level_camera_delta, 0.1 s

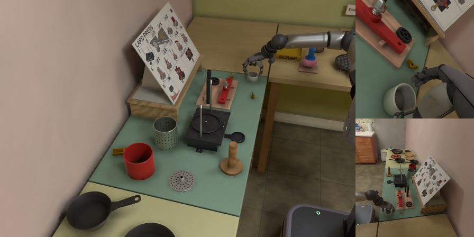R 321 897 1380, 0 100 0, -88 0 47, 59, tips 13 4 104, 20 75 106, 5 75 105, -9 34 55. Base. Camera 943, -3 65 76, 100 5 0

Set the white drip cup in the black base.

R500520500500500500501t500500500i500500500m500500500r500500500 B500500500
